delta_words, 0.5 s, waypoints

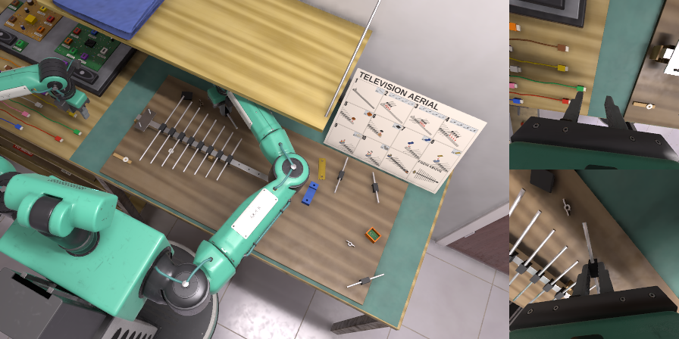R -47 1242 754, -3 100 -6, 86 5 50, 15. L -526 1221 722, 1 100 1, 89 0 -45, 40. Base. Camera 1343, 4 92 40, 100 -4 0

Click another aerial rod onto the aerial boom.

R right 30 near 102 tipnear 7 cw 33 tipright 1 close 15 L right 0 tipaway 0 B500500500
